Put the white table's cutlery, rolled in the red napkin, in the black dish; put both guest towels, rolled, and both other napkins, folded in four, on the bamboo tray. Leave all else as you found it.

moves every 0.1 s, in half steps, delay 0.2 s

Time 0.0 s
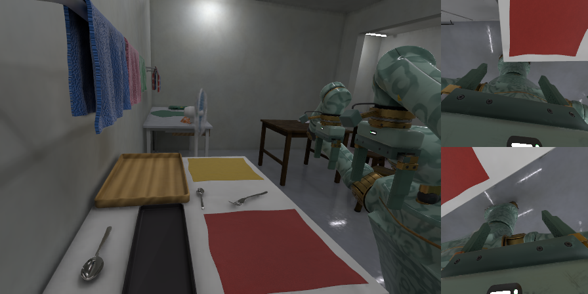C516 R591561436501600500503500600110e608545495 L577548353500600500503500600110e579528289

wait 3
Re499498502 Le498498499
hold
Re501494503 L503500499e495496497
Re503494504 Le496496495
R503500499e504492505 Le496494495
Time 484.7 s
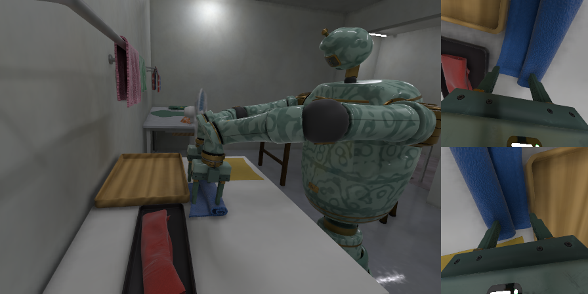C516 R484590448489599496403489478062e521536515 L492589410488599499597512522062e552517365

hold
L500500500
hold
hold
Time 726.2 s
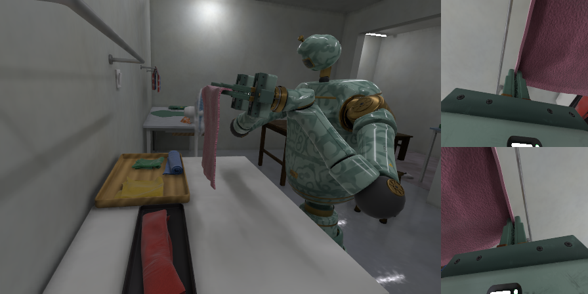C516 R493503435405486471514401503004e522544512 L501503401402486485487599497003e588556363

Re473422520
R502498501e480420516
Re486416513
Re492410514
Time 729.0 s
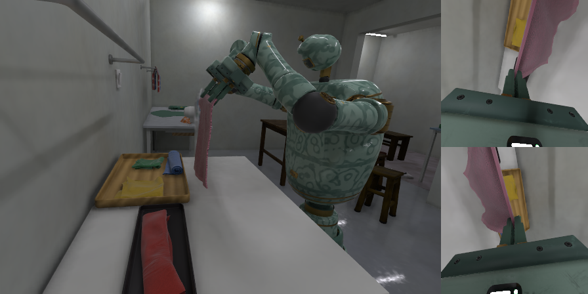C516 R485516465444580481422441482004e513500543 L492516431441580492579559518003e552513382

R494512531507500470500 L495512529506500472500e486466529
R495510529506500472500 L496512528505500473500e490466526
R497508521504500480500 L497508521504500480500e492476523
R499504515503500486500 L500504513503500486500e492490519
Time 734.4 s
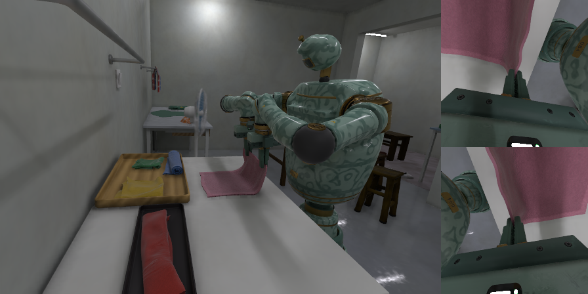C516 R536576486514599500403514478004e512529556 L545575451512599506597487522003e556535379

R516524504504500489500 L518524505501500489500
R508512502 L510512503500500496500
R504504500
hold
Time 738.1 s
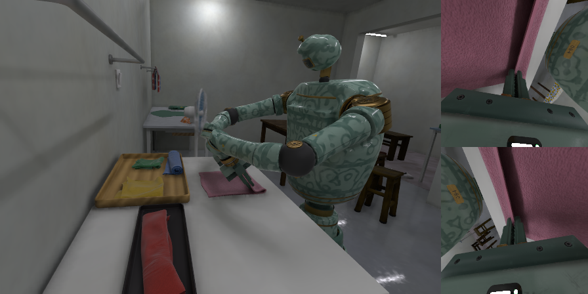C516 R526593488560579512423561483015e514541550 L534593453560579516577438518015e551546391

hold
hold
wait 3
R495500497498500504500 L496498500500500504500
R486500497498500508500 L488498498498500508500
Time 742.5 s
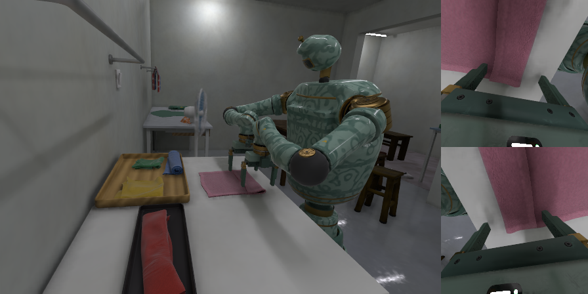C516 R530594493499600498403498477110e517543565 L540594455498600501597502522110e557549384

hold
L502500501
hold
R502500501
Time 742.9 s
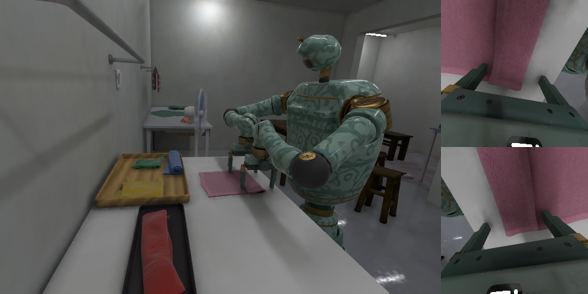C516 R530596493499600498403498478110e517543565 L540596455498600501597502523110e558550384

R502500501500500500497 L500500500500500500497
L502500501
R503500499500500500497 L503498499500500500497
L503498499
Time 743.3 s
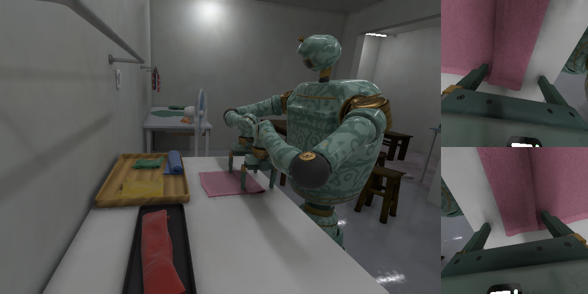C516 R530596493499600498403498477107e517544565 L540596455498600501597502523107e558550384

R502498501500500500497 L502500501500500500497
R500498500
R500498500500500500497 L500498500500500500497
hold
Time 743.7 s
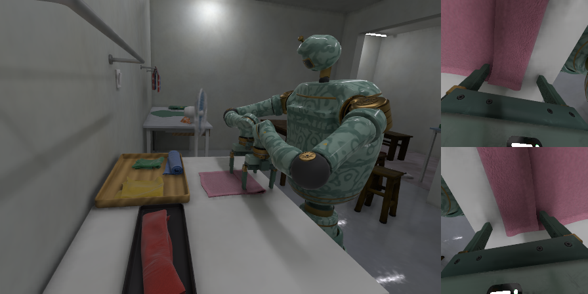C516 R531596493499600498403498478101e517544565 L540596455498600501597502522101e558550384

R500500500500500500497 L500500500500500500497
L502500501
R502500501500500500497 L502500501500500500497
Re503506499
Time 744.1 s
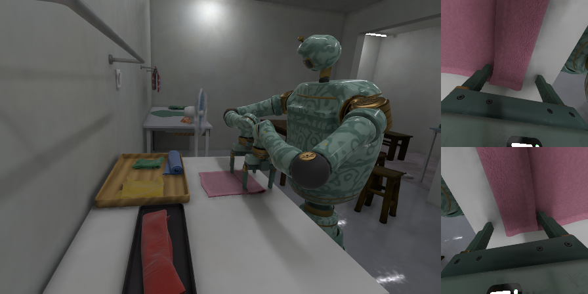C516 R530596493499600498403499477095e517544565 L540596455498600501597502522095e558550384

R502498501502500501497 L500498500500500500497
hold
R500500500500500500497 L500500500500500500497
hold
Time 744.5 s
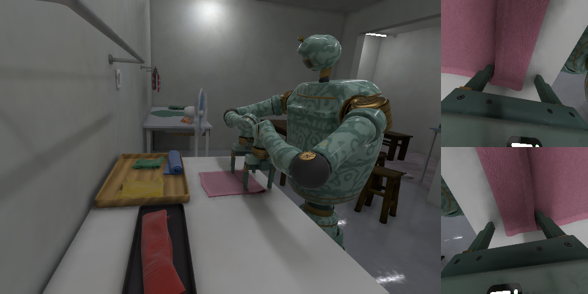C516 R531596493499600498403498478089e517544565 L540595455498600501597502522089e558550384

R500500500500500500497 L502498501500500500497
hold
R503498499500500500497 L503500499500500500497
hold
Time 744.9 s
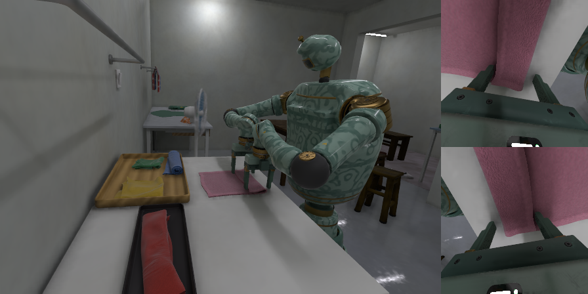C516 R530596493499600498403499477083e518544565 L540595455498600501597502522083e557550384

R500500500500500500497 L500500500500500500497
R500500500
R502498501499500502497 L500498500500500500497
R502498501
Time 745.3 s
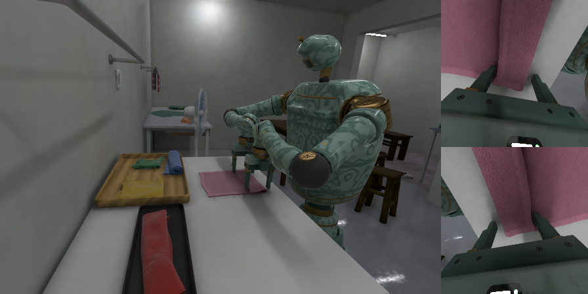C516 R531596493499600498403499478077e518544565 L540596455498600501597502522077e558550384

R500500500500500500497 L502498501500500500497
R500500500
R500500500500500500497 L500500500500500500497
hold
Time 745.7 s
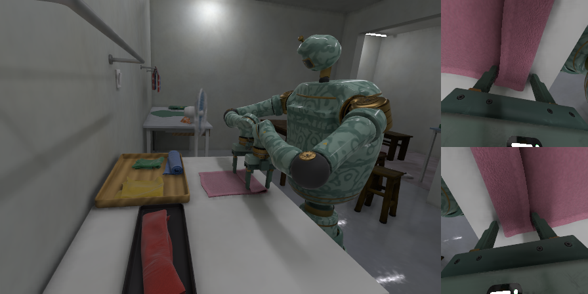C516 R531596493499600498403498477071e518544565 L540595455498600501597501522071e558550384

R502498501500500500497 L502500501500500500497
hold
R500500500500500500497 L502498501500500500497
hold
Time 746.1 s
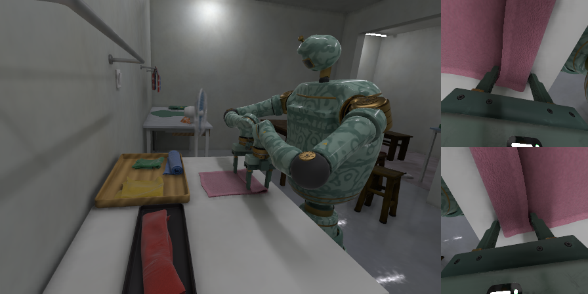C516 R531596493499600498403498477065e518544565 L540596455498600501597501522065e558550384

R503498499500500500497 L501500498500500500497
R502498501
R500500500500500500497 L500500500500500500497
R500500500
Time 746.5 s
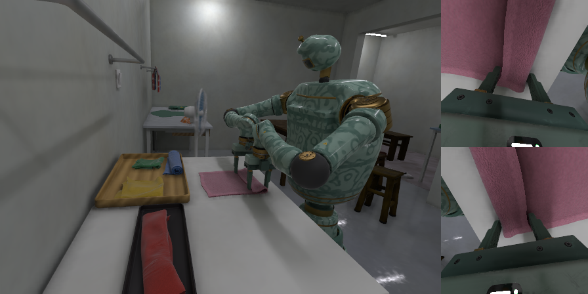C516 R531596493499600498403498477059e518544565 L540596455498600501597501522059e558550384

R500498500500500500497 L502498501499500502497
hold
R502500501500500500497 L500498500500500500497
L500500500e504508502
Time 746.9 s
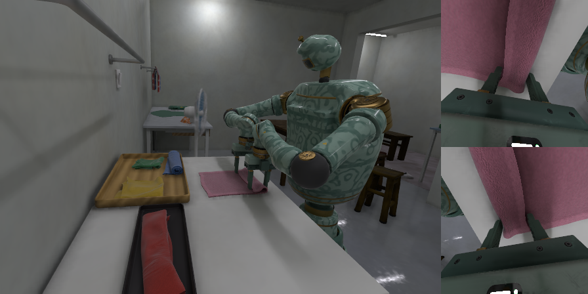C516 R530596493499600498403498477053e518544565 L540595455498600501597502522053e557550384

R500500500500500500497 L500500500500500500497
hold
R503498499500500500497 L500498500500500500497
hold
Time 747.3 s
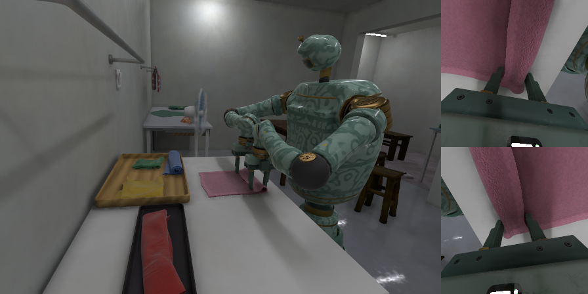C516 R530596493499600498403498478047e518544565 L540596455498600501597502522047e558551385

R500500500500500500497 L502500501500500500497
R500500500
R500500500500500500497 L503500499500500500497
R502498501
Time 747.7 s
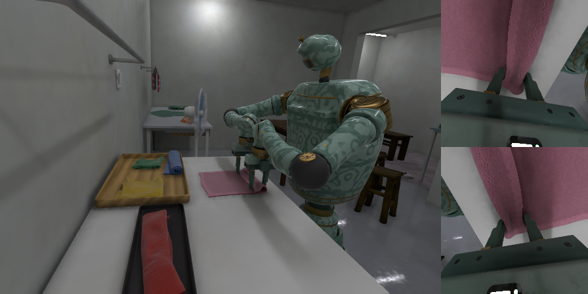C516 R531596493499600498403499478041e518544565 L540596455498600501597502522041e558551385

R502498501500500500497 L500498500500500500497
hold
R500500500500500500497 L500500500500500500497
R502500501 L503500499
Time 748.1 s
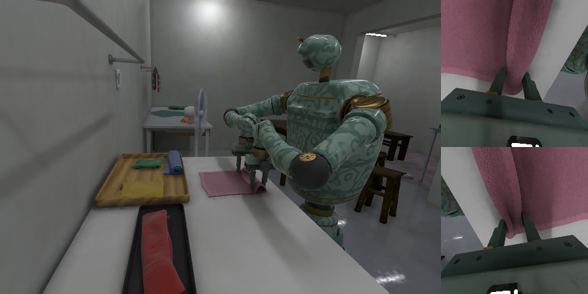C516 R531596493499600498403499477035e518544565 L540595455498600501597502522035e558551385

R504500500500500500497 L504500500500500500497
R506500501 L504498502
R506498501500500500497 L504498502500500500497
L504500500
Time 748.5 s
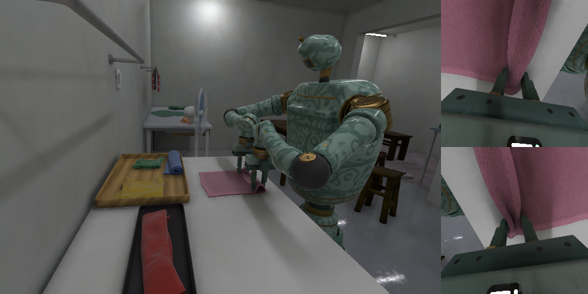C516 R531596493499600498403499478030e518544565 L540596455498600501597502522029e558551385

R504498500500500500497 L506500501500500500497
R506500501
R506500501499500502497 L504498502500500500497
L504498500
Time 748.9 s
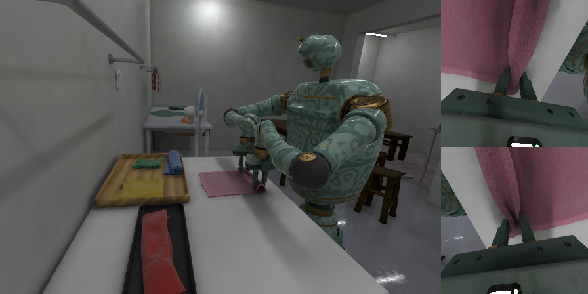C516 R532596493499600498403499478024e518544565 L541596455498600501597502522023e558551384

R504498502500500500497 L506500501500500500497
R505500503 L504500500
R506500501500500500497 L504500500500500500497
L504498500
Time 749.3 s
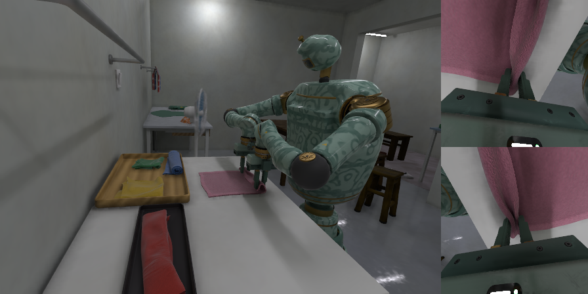C516 R533596493499600498403498478018e518544565 L542596456498600501597501523017e558551384

R504498500500500500497 L506498501500500500497
hold
R504500502 L502500501500500500497
hold
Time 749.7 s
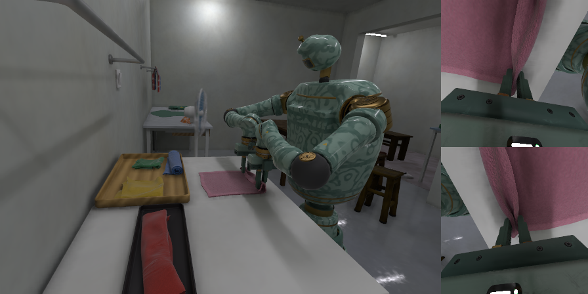C516 R534596493499600498403498478015e518544565 L543595456498600501597501523011e558551384

L502500501500500500497
hold
hold
hold
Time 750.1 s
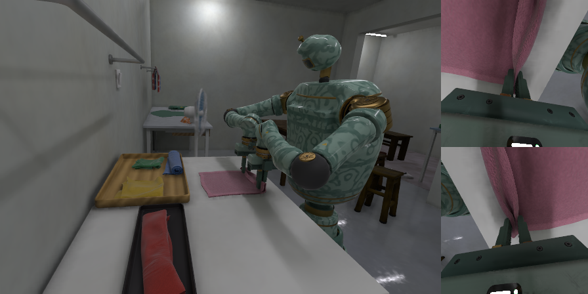C516 R534596493499600498403498478015e518544565 L543596456498600501597501522006e558551384

hold
L500500500500500500508
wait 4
R500498500500500500540
R500498500500500500540
R500498500500500500540
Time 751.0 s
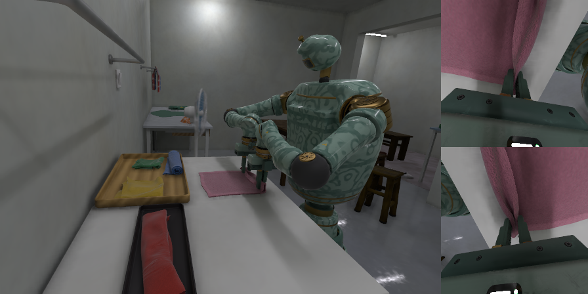C516 R534596493499600498403498478023e518544565 L543596456498600501597501523007e558551384

R500500500500500500537
hold
hold
hold
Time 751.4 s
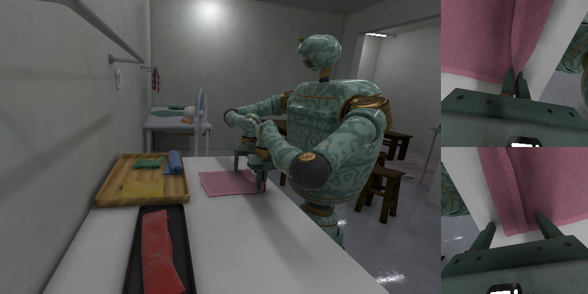C516 R534596493499600498403498478090e518544565 L543596456498600501597501523007e558551384

R500498500
R498498499
R496498498
R496500498
hold
R498498499
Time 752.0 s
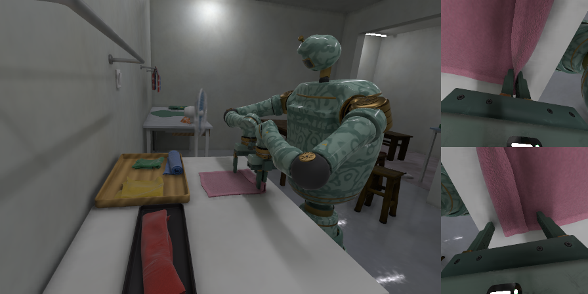C516 R533596493499600498403498478090e518544565 L543596456498600501597501523007e558551384

R498498499
hold
hold
R502492501
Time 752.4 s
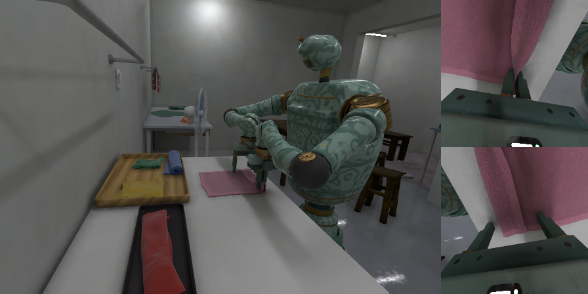C516 R533596493499600498403498478090e518544565 L543596456498600501597501523007e558551384

R502486501501500503500
R502482501
R504484500499500502500
R503490499
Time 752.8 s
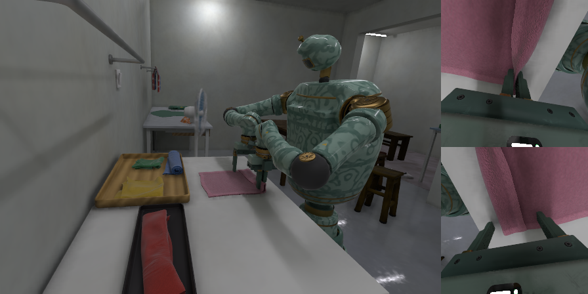C516 R533593493498600498403497478090e517542565 L543596456498600501597501523007e558551384

hold
hold
hold
R504498502499500502493
R505500503
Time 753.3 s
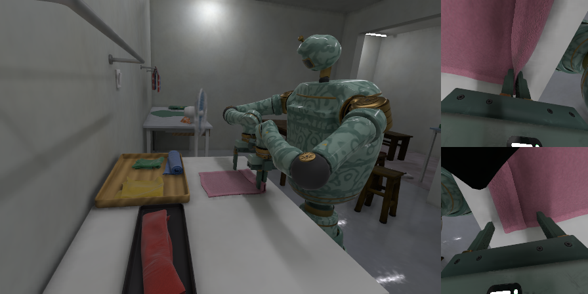C516 R533592493497600497403497478090e516541565 L543596456498600501597501523007e558551384

R508500502501500503493
R509500500501500503493
R511500501498500504493
R510502503499500502493
